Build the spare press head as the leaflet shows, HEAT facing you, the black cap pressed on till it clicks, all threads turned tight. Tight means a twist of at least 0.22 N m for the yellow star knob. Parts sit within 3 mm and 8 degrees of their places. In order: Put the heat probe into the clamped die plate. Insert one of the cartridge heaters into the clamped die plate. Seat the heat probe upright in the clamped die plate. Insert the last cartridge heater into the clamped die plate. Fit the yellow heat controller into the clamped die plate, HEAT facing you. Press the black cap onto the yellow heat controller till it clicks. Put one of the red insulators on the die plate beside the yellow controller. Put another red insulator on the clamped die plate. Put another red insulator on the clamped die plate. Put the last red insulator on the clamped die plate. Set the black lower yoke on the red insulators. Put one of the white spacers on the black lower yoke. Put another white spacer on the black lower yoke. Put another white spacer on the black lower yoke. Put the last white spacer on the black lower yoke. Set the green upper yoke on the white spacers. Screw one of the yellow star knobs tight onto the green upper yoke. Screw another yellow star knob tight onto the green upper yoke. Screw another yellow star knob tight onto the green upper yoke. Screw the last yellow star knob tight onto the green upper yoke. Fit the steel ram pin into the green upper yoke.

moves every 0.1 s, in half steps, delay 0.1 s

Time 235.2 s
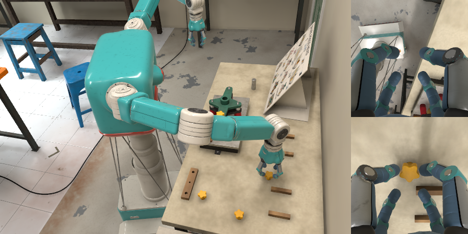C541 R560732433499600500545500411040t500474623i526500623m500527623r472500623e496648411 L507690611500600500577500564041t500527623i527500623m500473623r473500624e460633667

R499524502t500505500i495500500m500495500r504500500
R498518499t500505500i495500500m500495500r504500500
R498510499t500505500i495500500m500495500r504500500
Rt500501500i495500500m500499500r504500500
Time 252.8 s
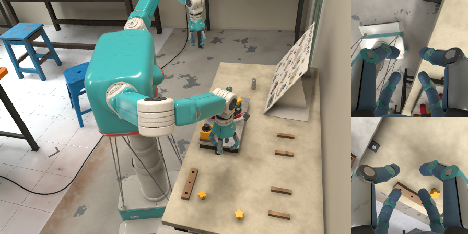C541 R519709444500600501463501407041t500473623i527500623m500527623r473500623e470627398 L507690611500600499577500564041t500527623i527500623m500473623r473500624e460633667

R429520418500436500500
R432528418499436502500
R437542427498438499500
R446554439498442499500
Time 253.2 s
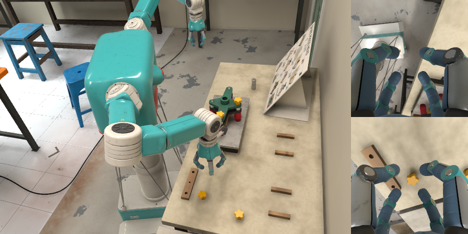C541 R504715427500600501509501400041t500473623i527500623m500527623r473500623e448637387 L506690611500600500577500564041t500527623i527500623m500473623r473500624e460633667

R463554459500452500500
R483544479500466500500
R495526494500482500500
hold
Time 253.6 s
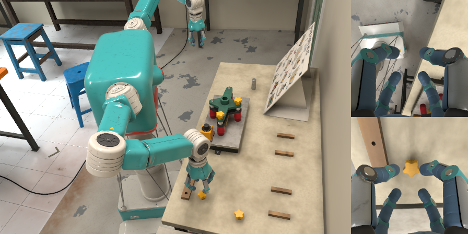C541 R496726417501600501543500410041t500473623i527500623m500527623r473500623e438641385 L506690611500600500577500564041t500527623i527500623m500473623r473500624e460633667

hold
hold
R502498497499500502500t500496500i504500500m500504500r496500500
R505498494
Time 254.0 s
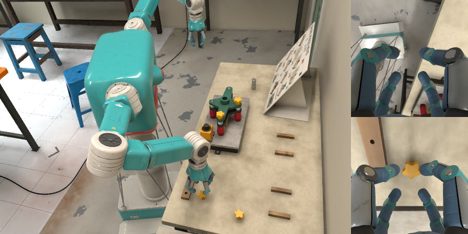C541 R496727417500600500545500411041t500473623i527500623m500527623r473500623e439641385 L506690611500600500577500564041t500527623i527500623m500473623r473500624e460633667

Rt500496500r496500500
hold
hold
hold
R500510500t500505500i496500500m500495500r504500500
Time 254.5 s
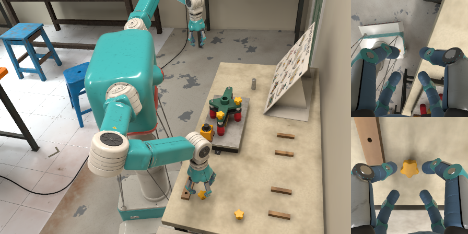C541 R496727416500600500545500411049t500469623i531500623m500531623r469500623e439640385 L506690611500600500577500564041t500527623i527500623m500473623r473500624e460633667

R498522499i495500500r505500500
R498530499t500506500i495500500m500495500
R500532500t500506500i495500500m500494500r505500500
R500528500t500505500i495500500m500494500r505500500
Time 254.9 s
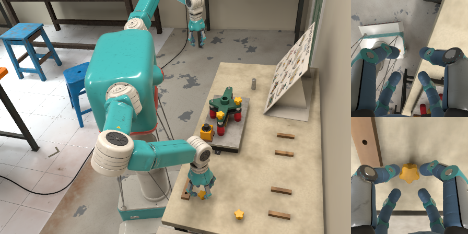C541 R497732416500600500545500411039t500474623i527500623m500527623r473500623e442640385 L507690611500600500577500564041t500527623i527500623m500473623r473500624e460633667

R498522499t500505500i495500500m500494500r505500500
R498514499t500505500i495500500m500494500r505500500
R500508500t500505500i495500500m500494500r505500500
Rt500501500i499500500m500499500r505500500
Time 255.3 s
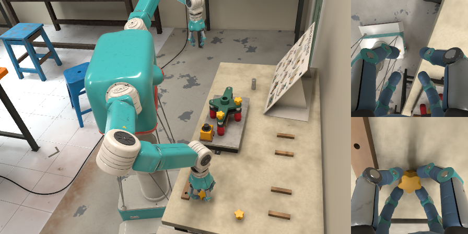C541 R497737416500600500545500411028t500480624i522500623m500521624r478500623e446640385 L506690611500600500577500564041t500527623i527500623m500473623r473500624e460633667

Rt500500499r505500500
Rt500505498i495500498m500493497r503500498
Rt500509497i489500496m500488495r507500496
Rt500511496i485500494m500485494r510500495
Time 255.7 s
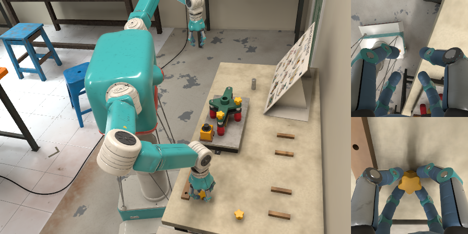C541 R497737416500600500545500411027t500480623i522500623m500521624r481500623e446640385 L507690611500600500577500564041t500527623i527500623m500473623r473500624e460633667

hold
R498496499
R499482502500498500500
R502464511500492500500
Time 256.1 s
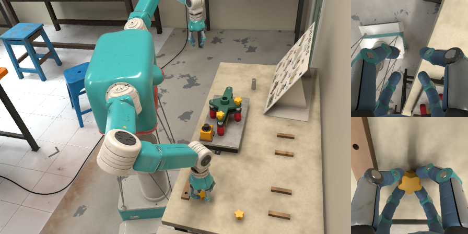C541 R497737416500600500545500411025t500481624i521500623m500520623r482500622e446640385 L507690611500600500577500564041t500527623i527500623m500473623r473500624e460633667

R507446540498480499500
R513432572500468500500
R518426595500458500500
R520428606500456500500
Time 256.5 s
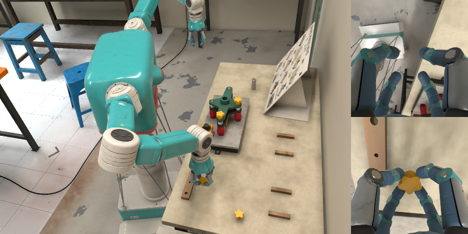C541 R499725427500600500560500420025t500481624i521500623m500520623r482500622e447639386 L506690611500600500577500564041t500527623i527500623m500473623r473500624e460633667

R519434610500456500500
R520438613500456500500
R521438614500454500500m501486494
R521440614502456501500m501486494
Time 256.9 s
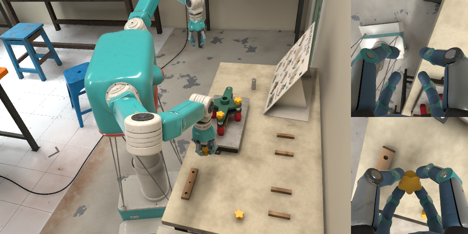C541 R503711451500600499583499444025t500481624i521500623m500520623r482500622e464633392 L507690611500600500577500564041t500527623i527500623m500473623r473500624e460633667

R523440615502456501500m502487494
R522442617500456500500m502487494
R522446617501456498500m502487494
R523448618503456500500m502487494e566468595
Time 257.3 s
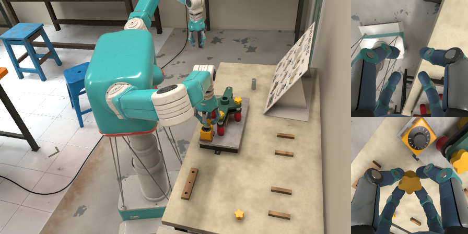C541 R508698479500600499598500479025t500481624i521500623m500520623r482500622e487623413 L507690611500600500577500564041t500527623i527500623m500473623r473500624e460633667

R522454620500456500500m502487494e561472604
R521462621500456500500m502487494e556482608
R520480616500458500500m502487494e550498603
R520498603501462498500m502487494e541508594
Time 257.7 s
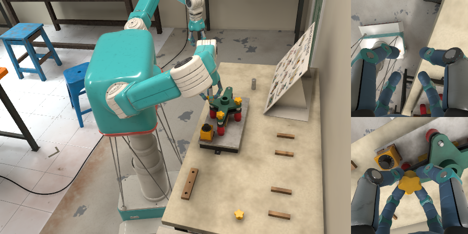C541 R513691502500600499600500507025t500481624i521500623m500520623r482500622e497619430 L507690612500600500577500564041t500527623i527500623m500473623r473500624e460632667

R512522570501470498500m502487494
R505534536503478500500m502487495r508500497
R502524511m503487495
R500508503500496500500m503487495
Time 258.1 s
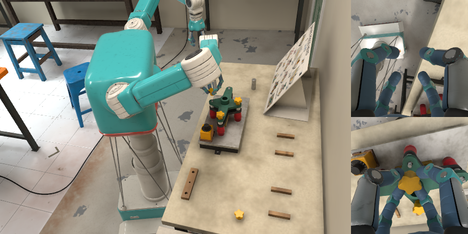C541 R515696515500600500596500527025t500481623i521500623m500520624r482500623e504623445 L507690611500600500577500564041t500527623i527500623m500473623r473500624e460633667

Rm503487494
Rm503486494
Rm503486494
R497506498m503487494
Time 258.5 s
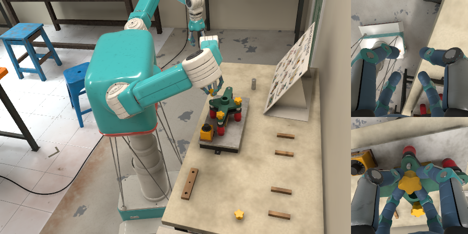C541 R515696515500600499596500528025t500481624i521500623m500520624r482500623e505623446 L507690611500600500577500564041t500527623i527500623m500473623r473500624e460633667

R496514499m503487494
R496518499m503487494
R497516498m503487495
R498512499m503487495
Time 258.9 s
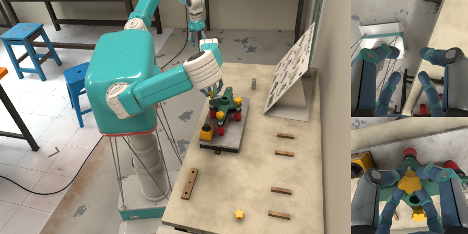C541 R515700515500600499596500528025t500481624i521500623m500520623r482500623e505624446 L507690611500600500577500564041t500527623i527500623m500473623r473500624e460633667

R498510499m503487495
R499510502m503487494
R497512500m503487494r507500497
Rm503487494
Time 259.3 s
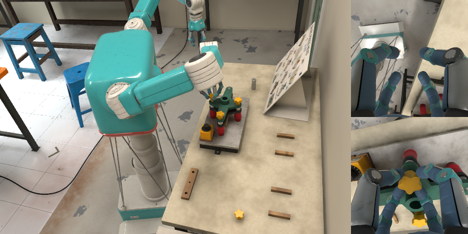C541 R515703515500600500596500528025t500481624i521500623m500520624r482500623e506626446 L507690611500600500577500564041t500527623i527500623m500473623r473500624e460633667

Rm503487494
Rm503487495
R500500500m503487495
R500500500500504500500m503487494
R500500500500524500500m503487494
R500500500500546500500m503487494e495486506
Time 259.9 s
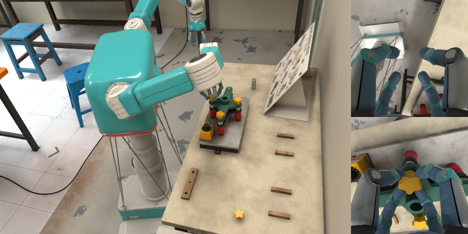C541 R515703515500600500596500527025t500481624i521500623m500520624r482500623e506627446 L506690611500600500577500564041t500527623i527500623m500473623r473500624e460633667

R499500502500574500500m504487495
R499500502500596500500m504487495
R499500502500606500500m504487495e490476513
R499500502500608500500m504487494
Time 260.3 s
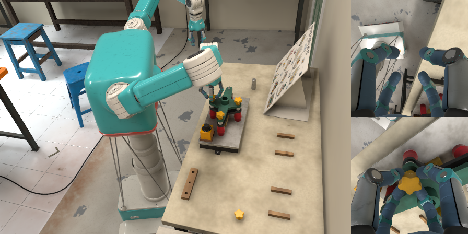C541 R515703515500600500598500478025t500481623i521500623m500520624r482500623e505623447 L506690611500600500577500564041t500527623i527500623m500473623r473500624e460633667

R499500502500610500500m504487494
R499500502500602500500t501510496m504487494e487474517
R499496502500564500500m504487494
R499492502498526499500t501510496m504487495
